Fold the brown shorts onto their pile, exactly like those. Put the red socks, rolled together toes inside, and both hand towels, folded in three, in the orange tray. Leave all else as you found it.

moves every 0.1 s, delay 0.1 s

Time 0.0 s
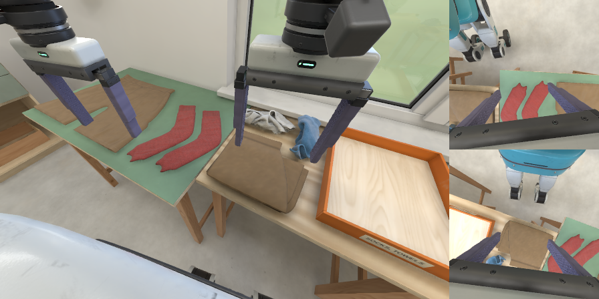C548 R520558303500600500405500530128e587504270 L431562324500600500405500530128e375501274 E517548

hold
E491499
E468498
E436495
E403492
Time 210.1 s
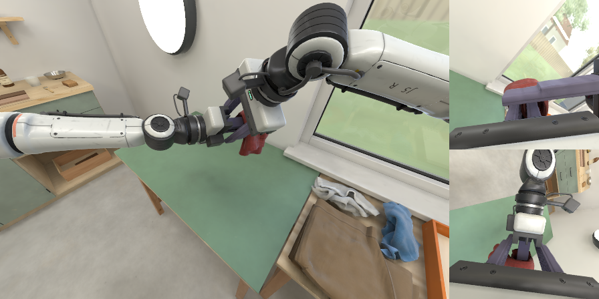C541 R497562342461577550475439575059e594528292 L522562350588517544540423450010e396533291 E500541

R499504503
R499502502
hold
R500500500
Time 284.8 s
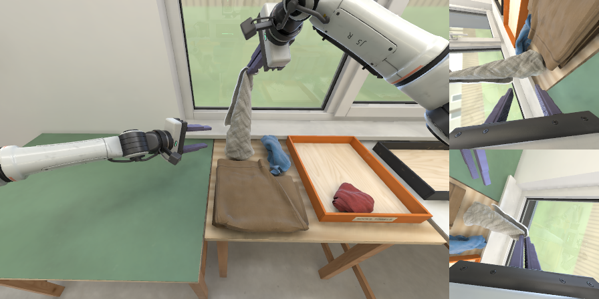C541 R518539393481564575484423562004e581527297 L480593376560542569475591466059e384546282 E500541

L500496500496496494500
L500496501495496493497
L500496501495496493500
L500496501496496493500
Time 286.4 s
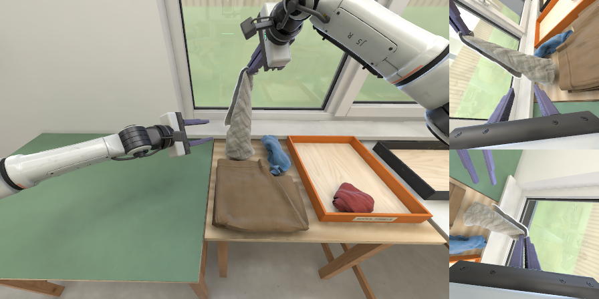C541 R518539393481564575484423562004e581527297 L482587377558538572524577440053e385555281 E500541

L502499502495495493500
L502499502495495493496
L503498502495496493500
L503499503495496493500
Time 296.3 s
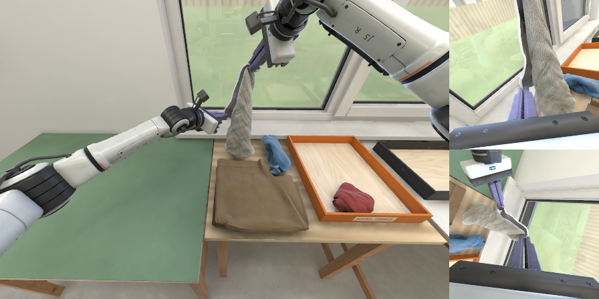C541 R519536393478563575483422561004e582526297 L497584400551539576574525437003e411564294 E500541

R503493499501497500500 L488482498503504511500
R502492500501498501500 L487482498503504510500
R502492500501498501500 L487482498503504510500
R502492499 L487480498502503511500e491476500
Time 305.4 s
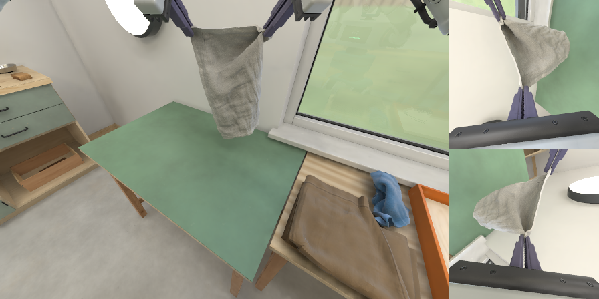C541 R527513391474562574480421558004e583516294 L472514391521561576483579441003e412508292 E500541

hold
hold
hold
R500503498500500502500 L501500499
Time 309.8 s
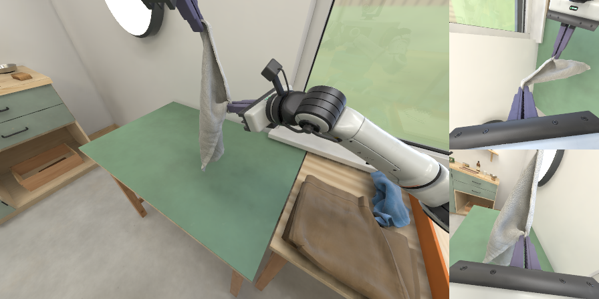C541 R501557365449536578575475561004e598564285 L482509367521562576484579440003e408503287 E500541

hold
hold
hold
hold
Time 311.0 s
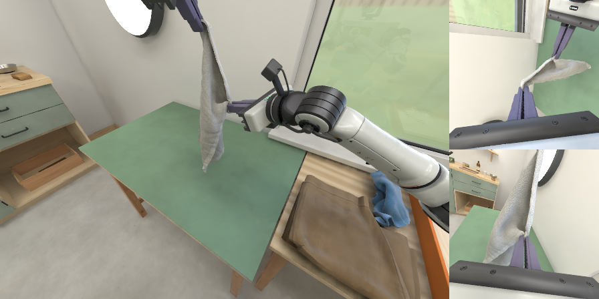C541 R501557365449536578575475561004e598564285 L482509367521562576484579440003e408503287 E500541

hold
hold
hold
hold
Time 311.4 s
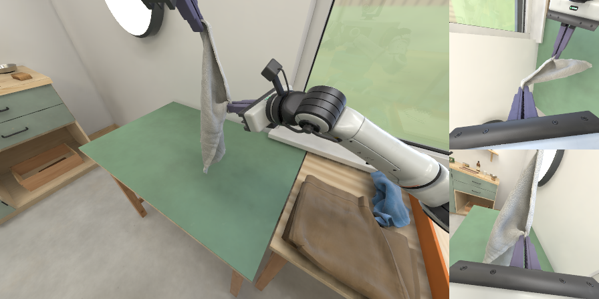C541 R501557365449536578575476561004e598564285 L482509367521562576484579440003e408503287 E500541

hold
hold
hold
hold
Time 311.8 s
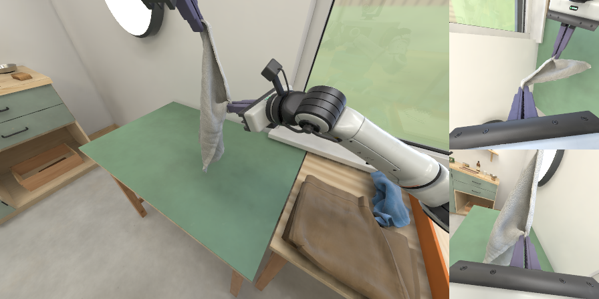C541 R501557365449536578575476561004e598564285 L482509367521562576484579440003e408503287 E500541

hold
hold
hold
hold
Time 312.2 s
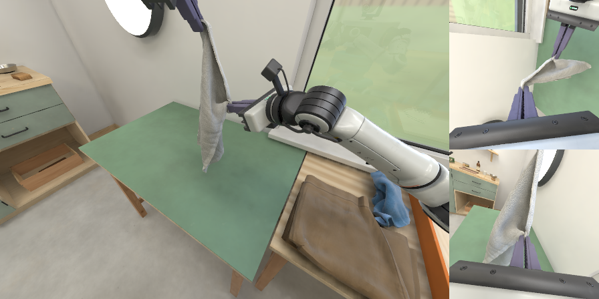C541 R501557365449536578575476561004e598564285 L482509367521562576484579440003e408503287 E500541

hold
hold
hold
hold
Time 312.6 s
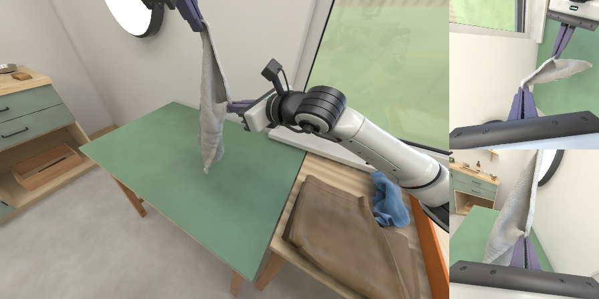C541 R501557365449536578575476561004e598564285 L482509367521562576484579440003e408503287 E500541

hold
hold
hold
hold
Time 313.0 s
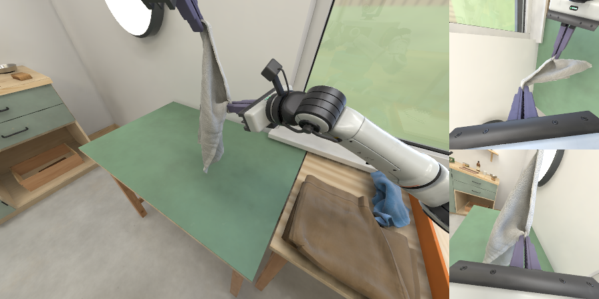C541 R501557365449536578575476561004e598564285 L482509367521562576484579440003e408503287 E500541

hold
hold
hold
hold
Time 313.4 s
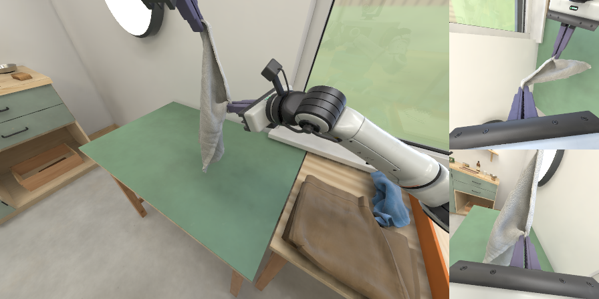C541 R501557365449536578575476561004e598564285 L482509367521562576484579440003e408503287 E500541

hold
hold
hold
R501503501498501500510
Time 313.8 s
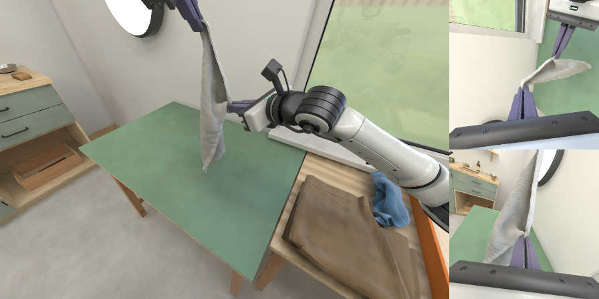C541 R501557365449536578575476561004e598564285 L482509367521562576484579440003e408503287 E500541

R502504502498501499519
R502505502498501499500
R502505501498501499523
R502503500
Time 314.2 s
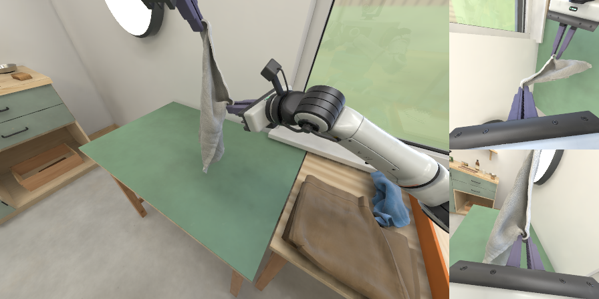C541 R502559366450538578576477561027e598564285 L482508367521561576484579441003e408503287 E500541

R502499499500500500505
R503498497
R503498495500500500504
R504497494
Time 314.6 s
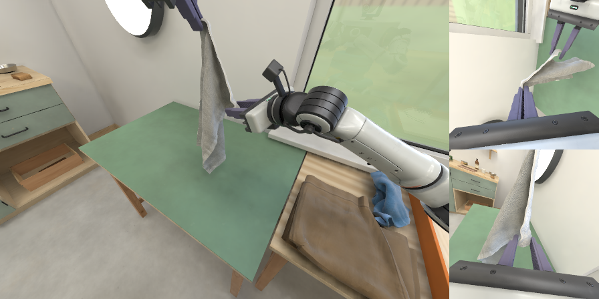C541 R503559364450538578576477560036e599564285 L482508367521562576484579441003e408503287 E500541

R505496493
R505496493
R504496493500500500504
R503496494
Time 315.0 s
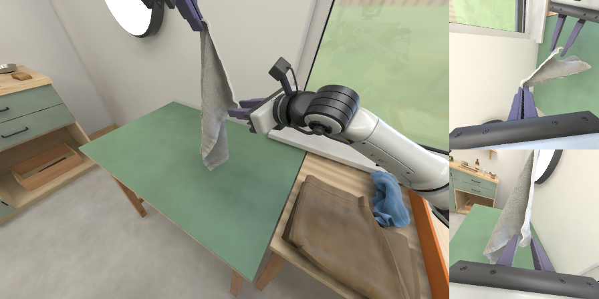C541 R505557361450538578576477560040e601564283 L482509367521562576484579441003e408503287 E500541

R502497496
R501498498
hold
hold
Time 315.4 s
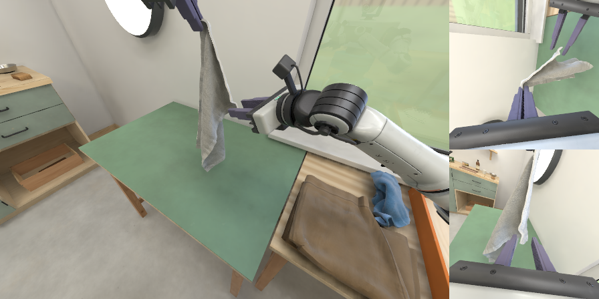C541 R506556360450538578576477561040e602563283 L482509367521562576484579441003e408503287 E500541

R500500500
hold
hold
hold
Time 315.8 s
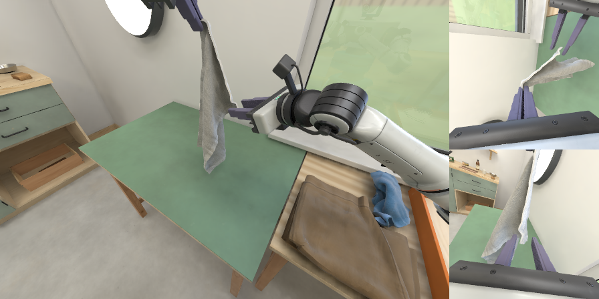C541 R506556360450538578576477561040e602563283 L482509367521562576484579441003e408503287 E500541

hold
hold
hold
hold
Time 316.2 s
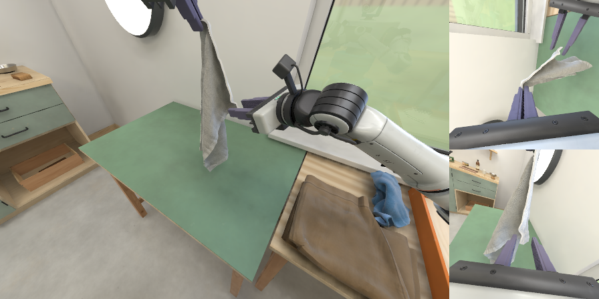C541 R506556360450538578576477561040e602563283 L482509367521562576484579441003e408503287 E500541

hold
hold
hold
hold
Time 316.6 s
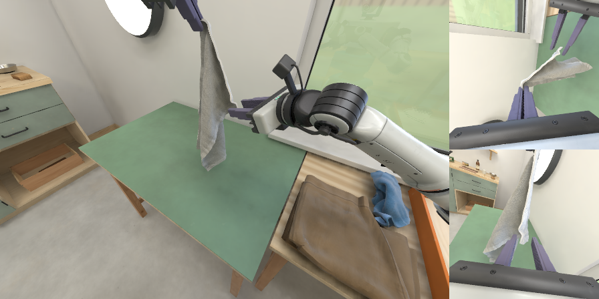C541 R506556360450538578576477561040e602563283 L482509367521562576484579441003e408503287 E500541

hold
hold
hold
hold
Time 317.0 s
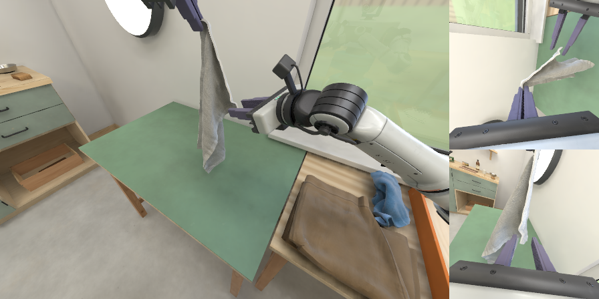C541 R506556360450538578576477561040e602563283 L482509367521562576484579441003e408503287 E500541

hold
hold
hold
hold
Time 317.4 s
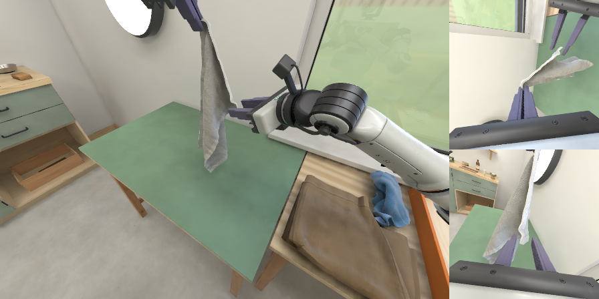C541 R506556360450538578576477561040e602563283 L482509367521562576484579441003e408503287 E500541

hold
hold
hold
hold
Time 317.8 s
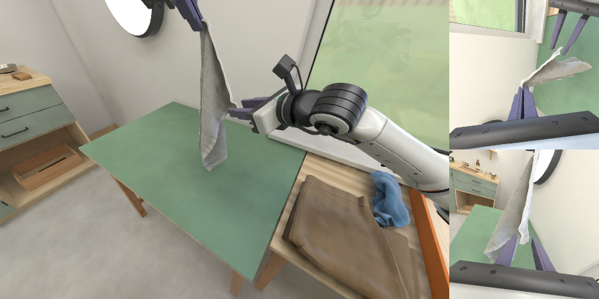C541 R506556360450538578576477561040e602563283 L482509367521562576484579441003e408503287 E500541

hold
hold
hold
hold
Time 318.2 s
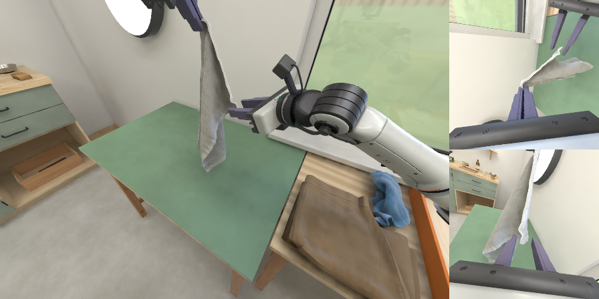C541 R506556360450538578576477561040e602563283 L482509367521562576484579441003e408503287 E500541

hold
hold
hold
hold
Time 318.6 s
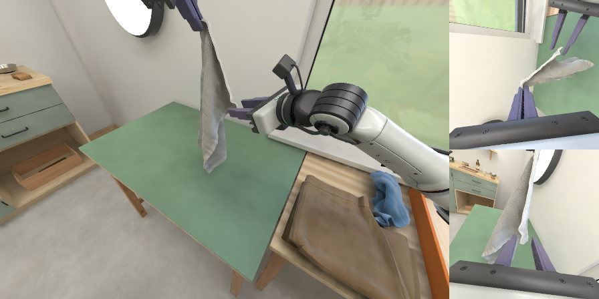C541 R506556360450538578576477561040e602563283 L482509367521562576484579441003e408503287 E500541

R500500499500500500496
R499499499500500500487
R498498499
R498498499500500500478
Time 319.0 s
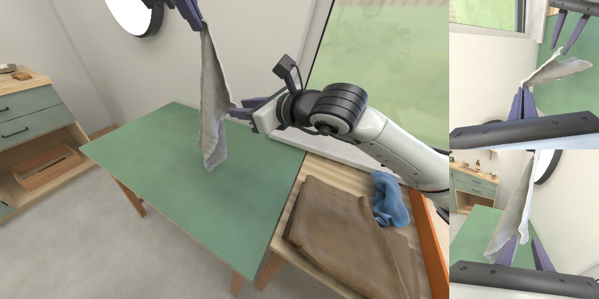C541 R505556360450538578576477561027e602563283 L482509367521562576484579441003e408503287 E500541

R498498499
R498498498501500500496
R498499499
R498499499
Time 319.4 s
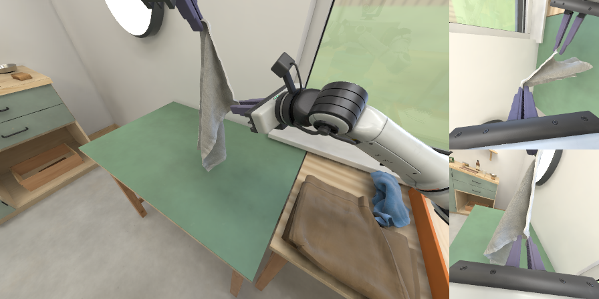C541 R504555359450538578576476560014e601563284 L482509367521562576484579441003e408503287 E500541

hold
hold
R500500500
hold
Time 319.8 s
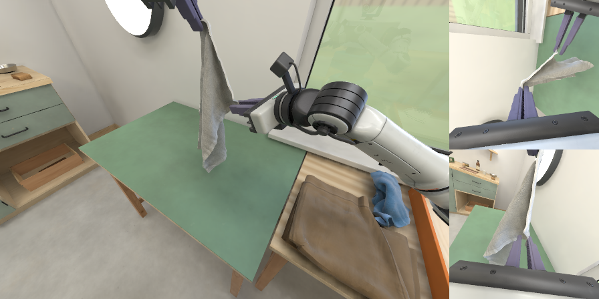C541 R504555359450538578576476560014e601563284 L482509367521562576484579441003e408503287 E500541

hold
hold
R500500500500500500493
R500500500500500500493
R500500500500500500493
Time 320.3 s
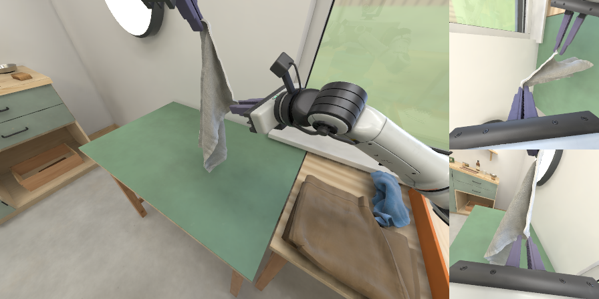C541 R504555359450538578576476560014e601563284 L482509367521562576484579441003e408503287 E500541

hold
R500500500500500500495
hold
hold
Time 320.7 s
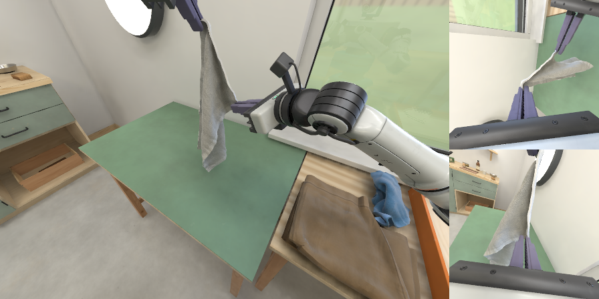C541 R504555359450538578576476560005e601563284 L482509367521562576484579441003e408503287 E500541

hold
hold
hold
hold
